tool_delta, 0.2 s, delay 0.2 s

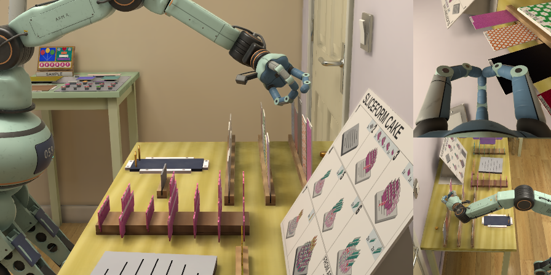R 208 266 1322, 42 29 -86, 49 72 49, 5, tips 0 -9 133, 8 4 133, -11 6 143. Base. Camera 463, -1 27 96, 100 2 0

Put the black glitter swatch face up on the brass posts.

R504506502500500500502t500500500i500500500m497502503 B500500500
